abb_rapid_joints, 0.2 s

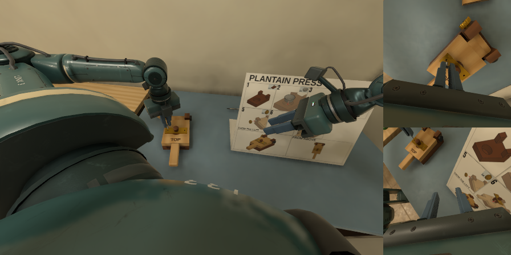R joints 105 26 -101 99 -58 51 -31, 435 48 188, -6 60 -80, 100 7 -2, 38. L joints 51 97 -55 136 88 -84 -66, 284 363 97, 2 2 -100, 95 -30 1, 8. Torso joints 399. Base. Head 42 48. Camera 88 52 465, 50 45 -74, 67 -74 0
T_ROB_R: MoveAbsJ [104.7,26.5,-101.1,98.6,-58.4,51.4,-31.2], vmax, fine, tool0;
T_ROB_R: g_MoveTo 38.1;
T_ROB_L: MoveAbsJ [50.7,96.6,-55.1,136.2,88.4,-84.1,-66.3], vmax, fine, tool0;
T_ROB_L: g_MoveTo 7.8;
Set_torso [399.4];
Set_base [0.0,0.0,0.0];
Set_head [42.0,48.1];

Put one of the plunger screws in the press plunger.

T_ROB_R: MoveAbsJ [104.7,26.5,-101.1,98.6,-58.4,51.4,-31.1], vmax, fine, tool0;
T_ROB_L: MoveAbsJ [49.9,96.5,-55.8,136.4,87.3,-83.0,-65.7], vmax, fine, tool0;
T_ROB_L: g_MoveTo 0.0;
Set_base [-0.1,0.0,0.0];
